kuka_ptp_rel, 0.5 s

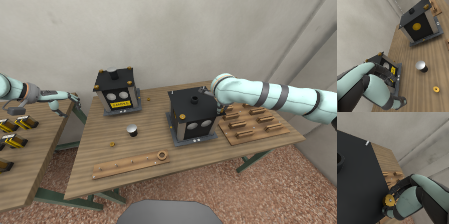R joints 79 59 -70 112 97 -126 155, 513 -220 996, 0 0 -100, 72 -69 1, 21, tips 11 21 104, 18 56 105, 3 54 105. L joints 58 109 -59 111 130 -48 -9, 439 398 1045, 0 0 -100, -83 55 0, 37, tips 13 -15 105, 18 -64 106, 3 -64 105. Torso joints 268. Base. Head 2 42. Camera 128 4 1395, 67 2 -74, 3 -100 0

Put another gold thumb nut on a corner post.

R: PTP_REL {A1 4.25, A2 4.96, A3 1.77, A4 2.10, A5 6.92, A6 -1.71, A7 -2.35}
R: GRIP(35.7)
R: SET_thumb({thumb_x 0.8, thumb_y -5.7, thumb_z 0.0})
R: SET_index({index_x 0.0, index_y 6.1, index_z 0.0})
R: SET_middle({middle_x 0.0, middle_y 8.1, middle_z 0.0})
L: PTP_REL {A1 -4.55, A2 -11.17, A3 -9.92, A4 3.03, A5 -32.44, A6 16.80, A7 16.75}
L: GRIP(37.4)
